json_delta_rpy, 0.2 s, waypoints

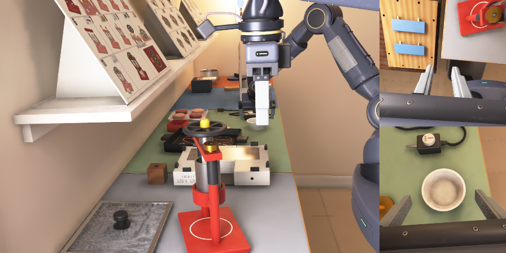R 429 -603 56, 1 -62 -79, -100 0 -1, 108. L 421 339 317, 0 0 -100, 0 -100 0, 30. Base. Camera 430 1012 500, 16 -95 -28, -99 -15 -7

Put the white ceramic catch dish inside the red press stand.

{"right": {"position": {"x": -0.6, "y": -15.2, "z": -20.9}, "rotation": {"roll": 0.0, "pitch": 0.1, "yaw": -0.1}}, "left": {"position": {"x": 0.5, "y": -0.5, "z": -0.1}}, "base": {"forward": -0.1, "left": -0.1, "turn_left": 0.0}}
